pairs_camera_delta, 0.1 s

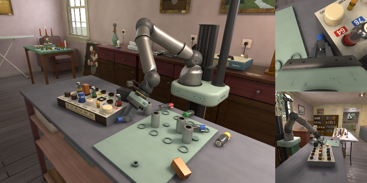R -57 124 862, -57 82 0, -49 -34 80, 24. Base. Camera 460, 2 -93 -37

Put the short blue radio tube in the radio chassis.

position x=+0 y=-39 z=-15 rotation rx=+0.2 ry=-0.5 rz=+0.0 grip=-24
